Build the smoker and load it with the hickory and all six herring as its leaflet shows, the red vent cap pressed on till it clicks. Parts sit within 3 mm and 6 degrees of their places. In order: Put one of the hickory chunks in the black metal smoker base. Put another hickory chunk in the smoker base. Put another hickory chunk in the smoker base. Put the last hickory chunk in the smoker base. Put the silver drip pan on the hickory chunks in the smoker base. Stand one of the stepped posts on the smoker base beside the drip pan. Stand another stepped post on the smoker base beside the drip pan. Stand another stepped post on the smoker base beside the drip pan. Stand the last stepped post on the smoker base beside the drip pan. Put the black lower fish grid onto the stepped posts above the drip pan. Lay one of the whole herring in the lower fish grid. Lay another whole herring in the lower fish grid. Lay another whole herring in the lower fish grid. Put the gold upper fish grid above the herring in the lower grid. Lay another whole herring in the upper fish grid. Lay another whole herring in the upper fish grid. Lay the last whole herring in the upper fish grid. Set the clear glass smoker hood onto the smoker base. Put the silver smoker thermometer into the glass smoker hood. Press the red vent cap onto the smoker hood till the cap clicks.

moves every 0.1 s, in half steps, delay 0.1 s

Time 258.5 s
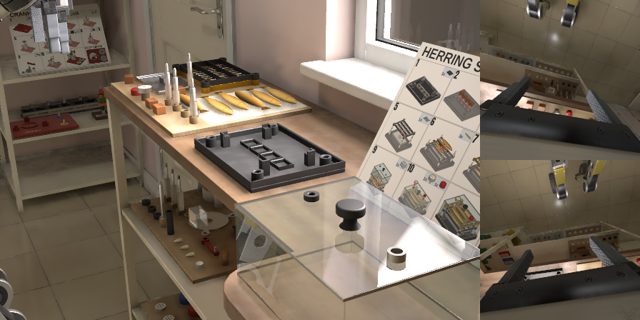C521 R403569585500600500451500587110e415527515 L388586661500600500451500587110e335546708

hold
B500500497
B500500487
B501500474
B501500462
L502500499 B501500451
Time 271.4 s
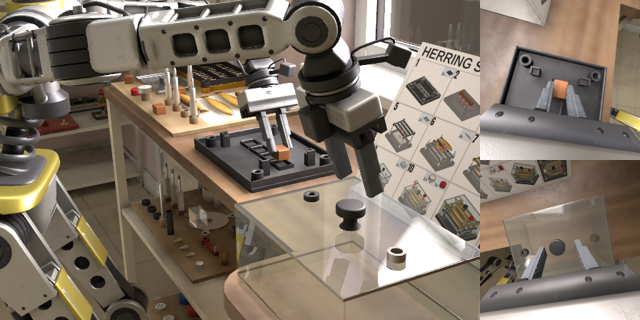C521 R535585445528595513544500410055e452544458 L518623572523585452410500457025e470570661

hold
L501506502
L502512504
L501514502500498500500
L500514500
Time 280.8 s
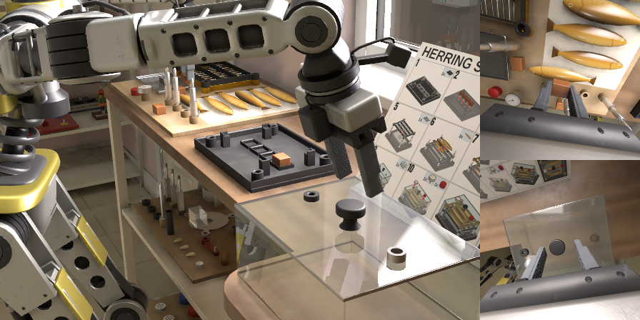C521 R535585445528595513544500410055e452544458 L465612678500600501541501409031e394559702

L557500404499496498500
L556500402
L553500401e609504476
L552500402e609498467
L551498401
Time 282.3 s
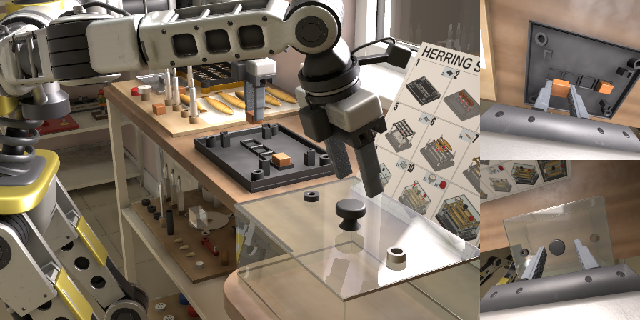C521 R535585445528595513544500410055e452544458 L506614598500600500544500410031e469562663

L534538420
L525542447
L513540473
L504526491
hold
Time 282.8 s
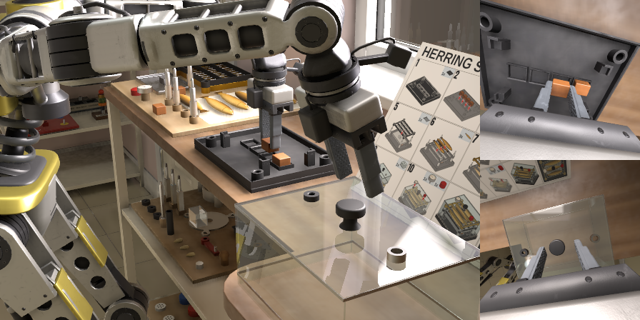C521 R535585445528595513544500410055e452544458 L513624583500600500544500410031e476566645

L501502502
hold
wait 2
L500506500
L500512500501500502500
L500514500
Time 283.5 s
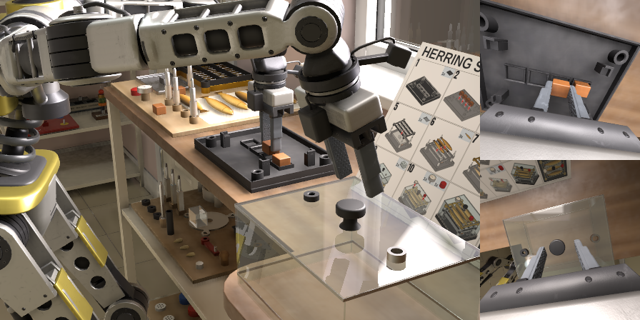C521 R535585445528595513544500410055e452544458 L513625583500600500544500410031e476567645

L498514501
L500510500
L500508500
hold
hold
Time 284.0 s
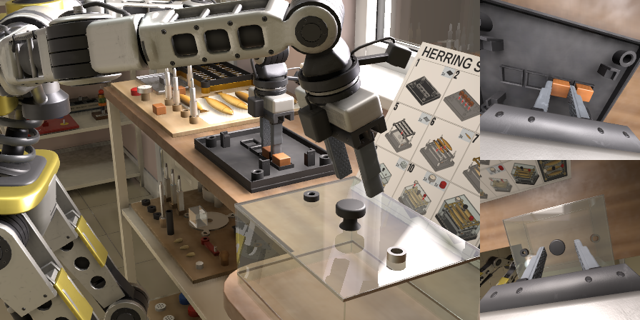C521 R535585445528595513544500410055e452544458 L513628583500600500544500410031e476569644

hold
L500500500500500500510
L500500500500500500504
hold
hold
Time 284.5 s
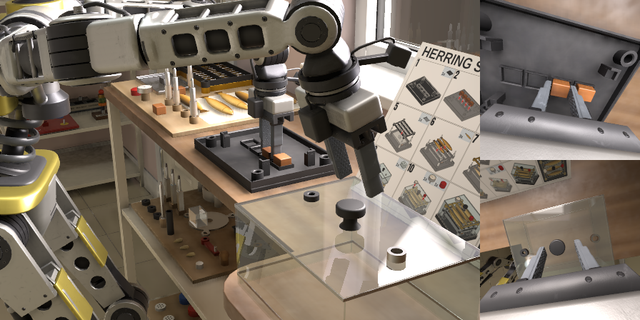C521 R535585445528595513544500410055e452544458 L513628583500600500543500410035e476569644

L500490500
L500472500
L490452507
L474438520
L455442536499500503511
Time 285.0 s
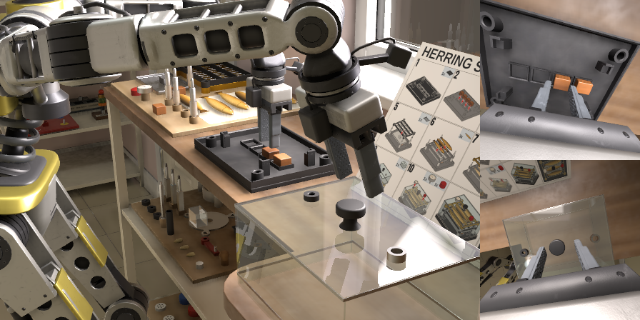C521 R535585445528595514544500410055e452544458 L511621584500600500543500410035e476566646

L437458552498500505500
L423476561496500506500
L416490565496500506500
L415500567497500508500
L418504568499500507500
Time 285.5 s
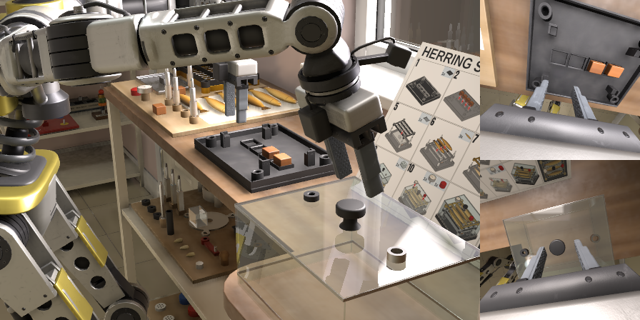C521 R535585445528595514544500410055e452544458 L492613598496600498543499410046e469563664

L422504571499500507500
L423506575497500508500
L426506580497500508500
L431506582497500508500e414492575
L437506583497500508500e404490571
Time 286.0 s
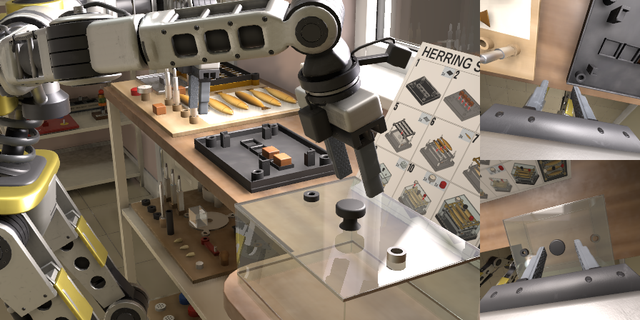C521 R535585445527595514544500410055e452544458 L472614617491599495543500410046e452564685

L439504587497500508500
L443504591499502507500
L448506593499502507500
L453506593497500508500
L454506595
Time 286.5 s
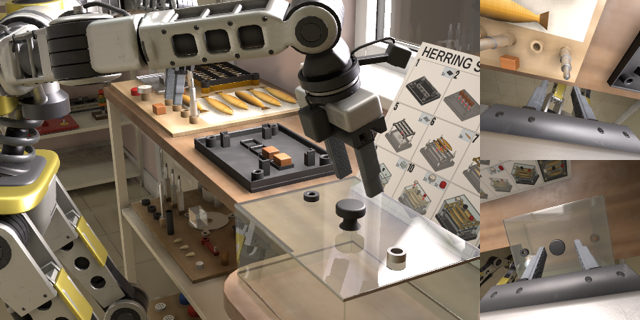C521 R535585445527595514544500410055e452544458 L456615641485599493543500410046e422562700

L456508591498500505500
L459512583
L468514570499500503500
L476518550
L486516530
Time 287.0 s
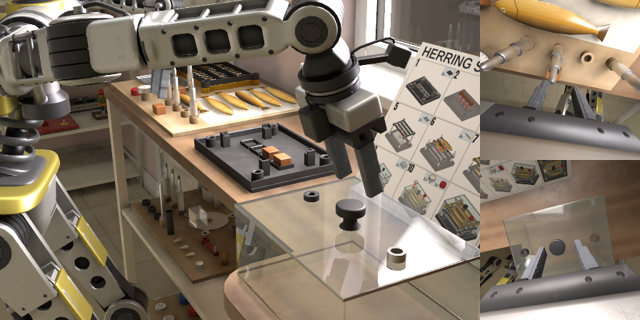C521 R535585445528595514544500410055e452544458 L445618662482598490543499410046e393559702

hold
hold
hold
hold
L503514501501492502500
L503526501501486502500
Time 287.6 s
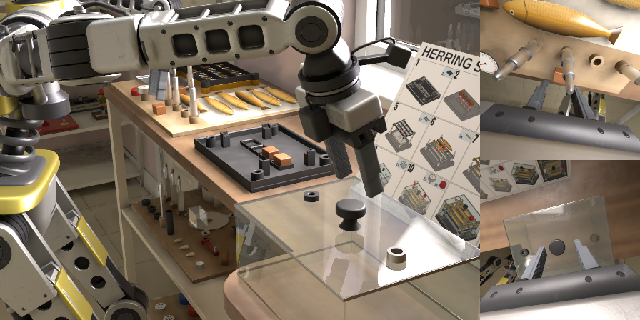C521 R535585445528595513544500410055e452544458 L444620665482598491543500410046e389558701

L501530502500488500500
L500524500
L500518500
L500514500
L500508500
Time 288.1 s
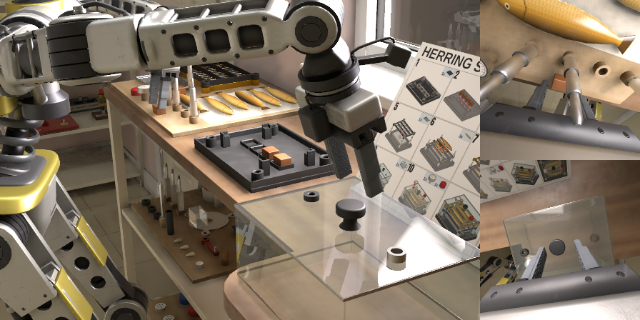C521 R535585445528595513544500410055e452544458 L444626665482598490550500413046e390558701

L500504500
hold
L500500500501500502460
L500500500500500500460
L500500500500500500460
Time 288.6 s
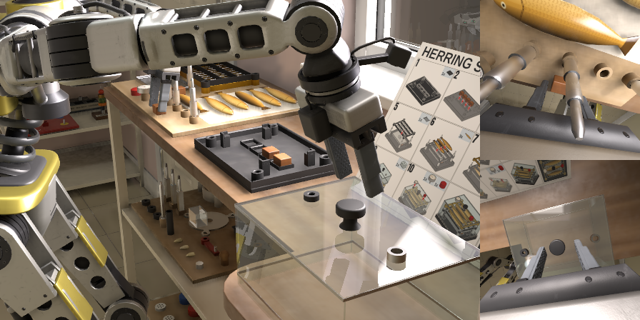C521 R535585445528595513544500410055e452544458 L444627665481598490550500413046e391558701

L500500500500500500490
L500500500500500500490
L500500500500500500490
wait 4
L502482499
L505462493
L515454468
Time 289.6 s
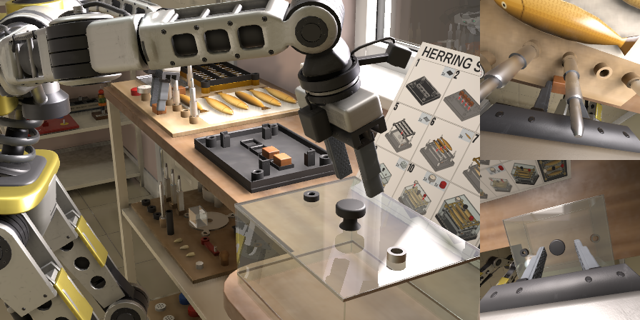C521 R535585445528595513544500410055e452544458 L444626665482598490550500413031e391558701

L528456439
L537466418500502500500
L542478410
L543488404500502500500e623514487
L548494404500502500500e625508477
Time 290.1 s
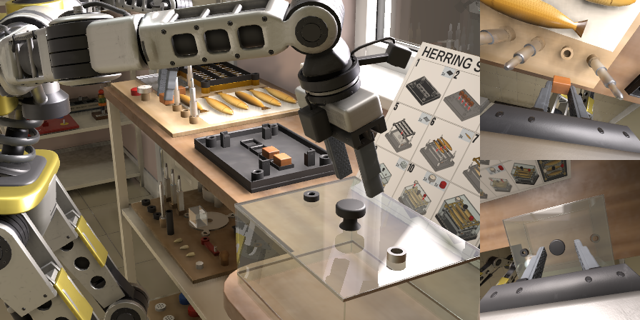C521 R535585445528595513544500410055e452544458 L452616649482598490549501413031e408561702

L552494407
L555494409497502499500
L561494411497504499500
L565494416
L572494421
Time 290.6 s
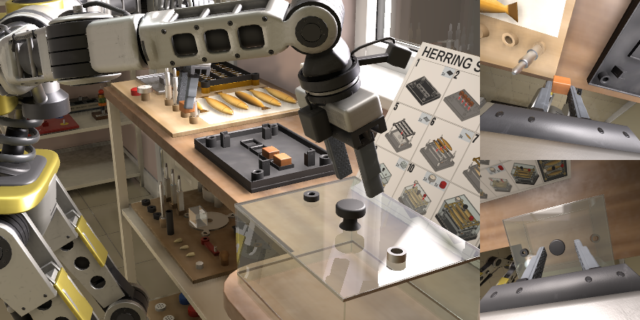C521 R535585445528595513544500410055e452544458 L467614624481598490547500412031e441564692

L577494425499502498500
L579496431
L584498435499502498500e561490426
L586502439499502498500e555490423
L585510442e549504419
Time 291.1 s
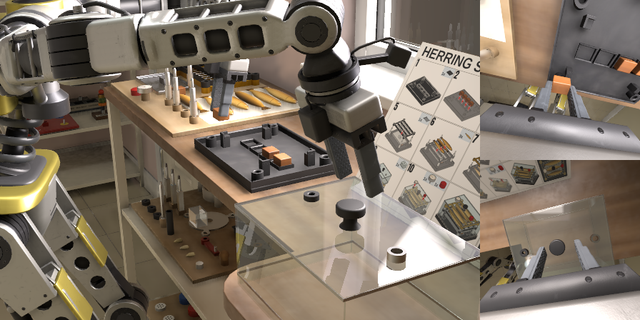C521 R535585445528595513544500410055e452544458 L488613605481598491545500411031e463564673

L577528448499502498500e537514427
L562544458
L539548476
L520544490
L506528499
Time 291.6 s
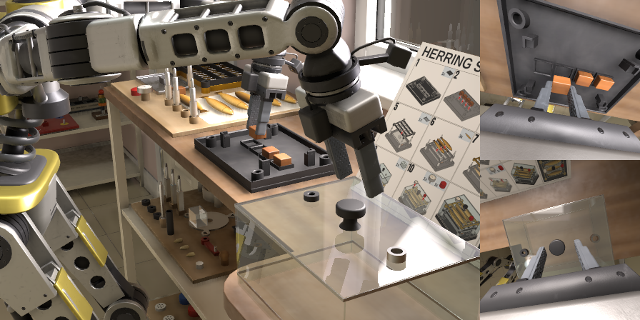C521 R535585445527595513544500410055e452544458 L506621593481598491544500410031e473567655

hold
hold
hold
L499506503501502502500
L499512503
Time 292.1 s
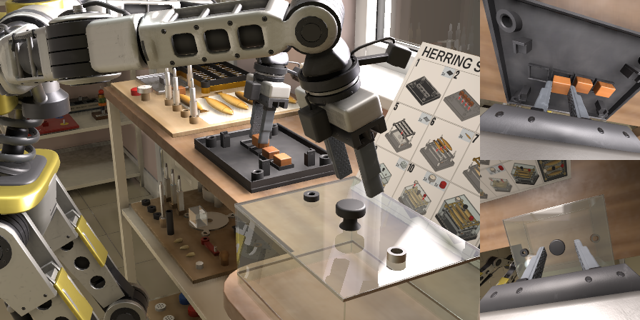C521 R535585445528595513544500410055e452544458 L506624592482598491544500410031e473568655

L500514500
L500514500
L500512500
L501508502
hold
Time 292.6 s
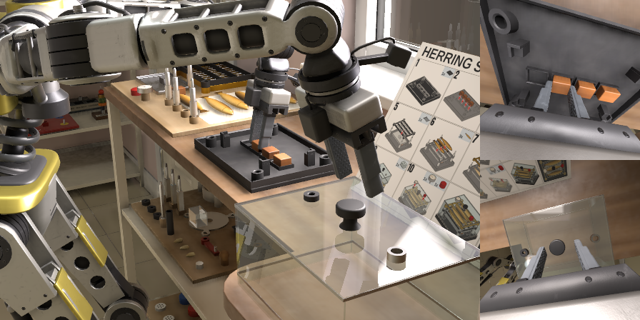C521 R535585445528595513544500410055e452544458 L506628593481598491543500410031e473570654

L500502500
hold
hold
L500500500500500500510
L500500500500500500504
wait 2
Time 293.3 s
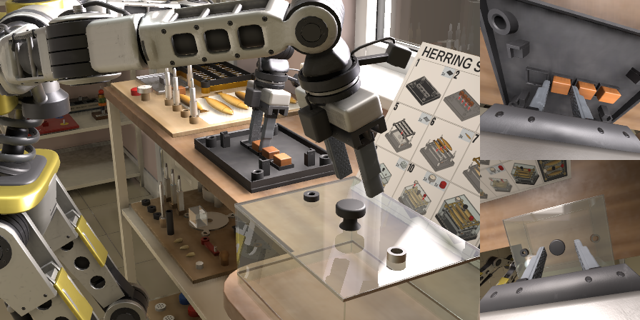C521 R535585445528595513544500410055e452544458 L506628593481598491543500410035e472570654

L500490500
L500472500
L493460517
L479458547
L468466574501498497505
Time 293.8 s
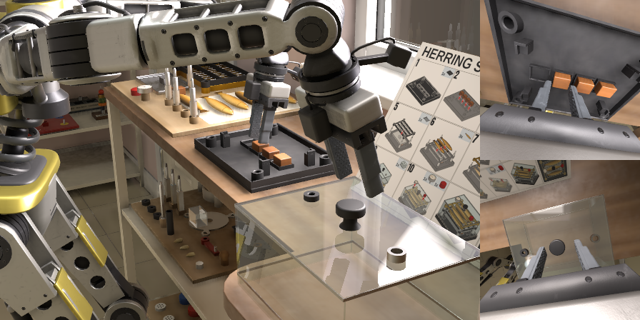C521 R535585444528595514544500410055e452544458 L506623594481598491543500410035e472568656

L462476589503498496500
L458484595503498496500
L459490597503498496500
L459494597502498495500
L457496598503496496500
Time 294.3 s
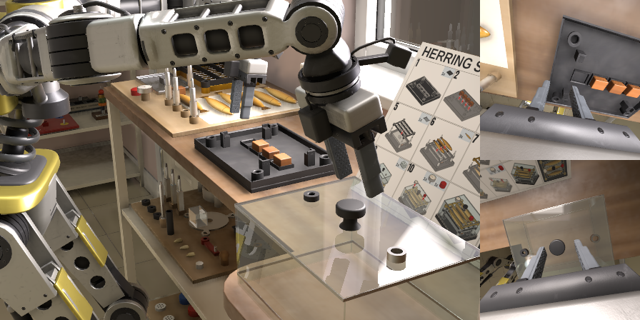C521 R535585445527595514544500410055e452544458 L495617617485599492545500411040e459564677

L457496598503496496500
L459498597503498496500
L459500597504498496500
L457500598504498496500
L457498598503498496500
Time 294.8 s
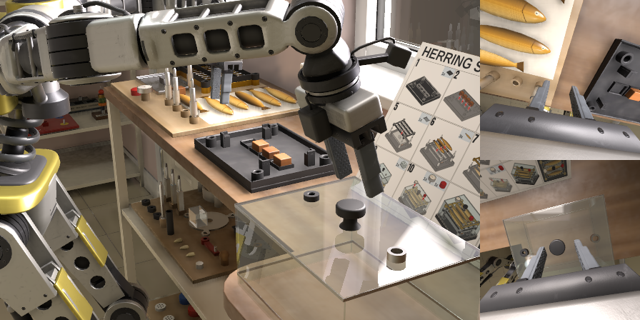C521 R535585445527595514544500410055e452544458 L484616642490599494548500412040e436563695

L457498598503498496500
L458500595502498495500
L458500595504496494500
L459500597504496496500
L459500597504498496500
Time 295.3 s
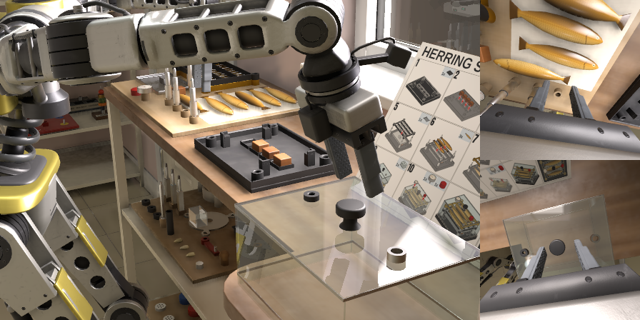C521 R535585445528595514544500410055e452544458 L472616668495600496550499413040e410561702

L459502597503498496500e420494500
L457502598503496496500e424496496
L458504595503496496500e433498491
L462506589503498496500e444496490
L470510573e462498492
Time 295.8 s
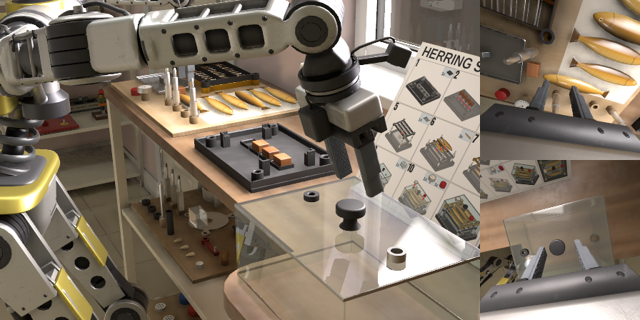C521 R535585445528595513544500410055e452544458 L460616694499600499552500415040e389559701

L477514552502500499500
L487512531
hold
L499500503
L500500500
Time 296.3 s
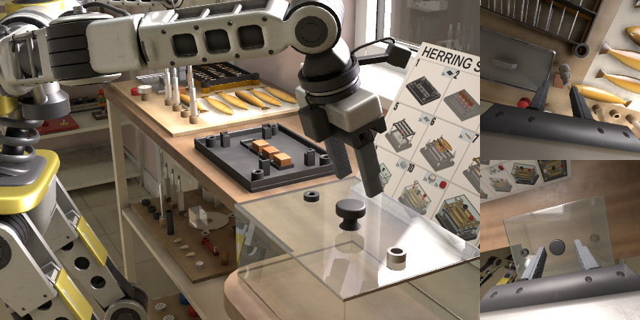C521 R535585445528595513544500410055e452544458 L454619706500600500552500415040e383558699

hold
L500508500
L501520502500498500500
L499528503
L498528501500498500500
L500522500
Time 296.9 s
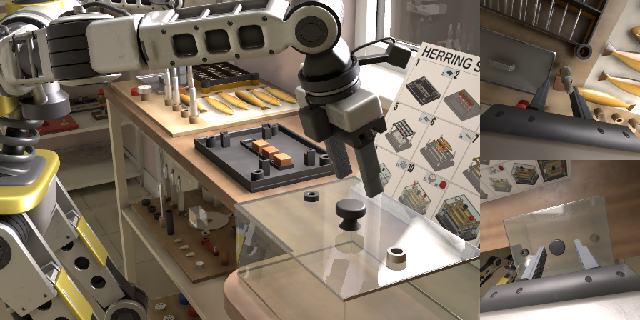C521 R535585445528595513544500410055e452544458 L454622706500600500553500415040e383558699

L500516500
L500510500
hold
L500502500
L500502500500500500460
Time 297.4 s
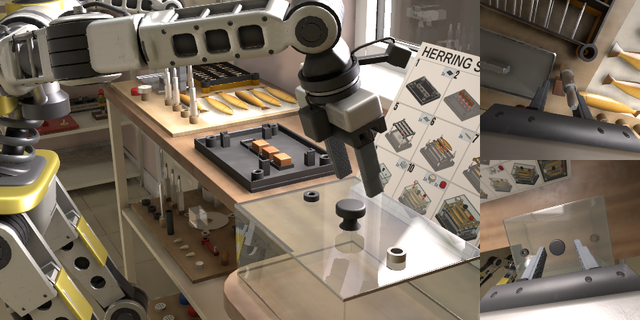C521 R535585445528595513544500410055e452544458 L454626706500600500553500415040e383558700

hold
hold
L500500500
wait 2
L501482497
L504466489500502500500
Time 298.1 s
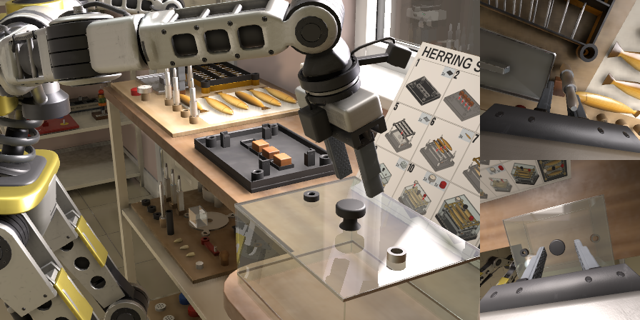C521 R535585445528595513544500410055e452544458 L454626706500600500553500415025e383558700

L517462462500508500500
L530468435500516500500
L538478416500530500500
L541486408500542500500
L542494405500548500500
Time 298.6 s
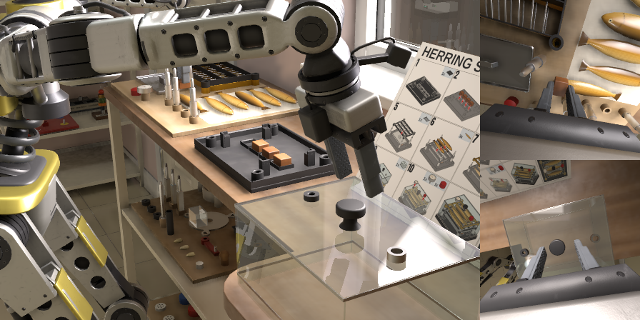C521 R535585445528595513544500410055e452544458 L460618694500600500542500409025e388558701

L543498404498550501500
L543500404498552501500
L542500405500552500500
L543502404500550500500e590508493
L543502404500550500500e597504484
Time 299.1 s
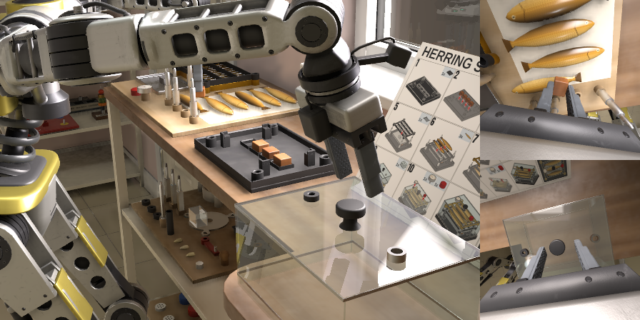C521 R535585445528595513544500410055e452544458 L472617669500600500497500400025e408561702

L543502404499550498500e596506476
L542504405497550499500e597506467
L543504404498550501500
L543504402500552500500
L541504403499552498500
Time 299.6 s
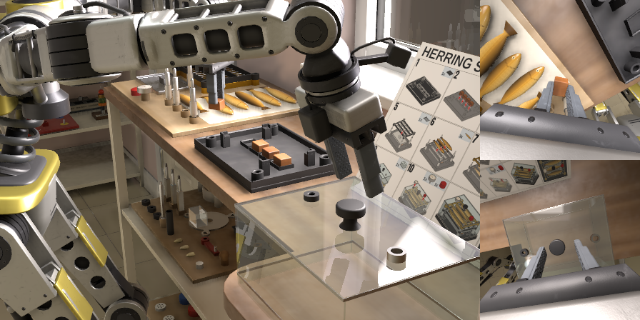C521 R535585445528595513544500410055e452544458 L484618643499600500452500412025e435563695

L542504405499550498500
L543506404500550500500
L542508405500548500500
L540510410497538499500
L536512421497528499500
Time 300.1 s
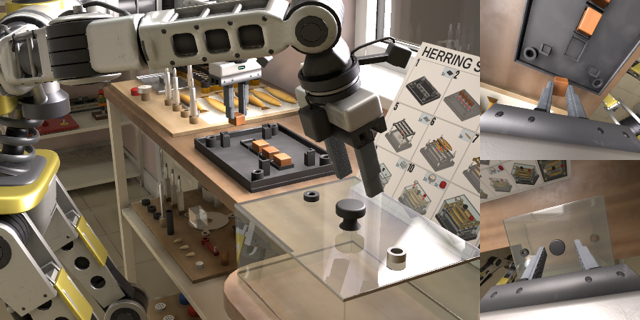C521 R535585445528595513544500410055e452544458 L496620618499600501417500444025e458565678

L528514439499516498500
L518516460500508500500e525500461
L508510480500502500500
L504502494
hold
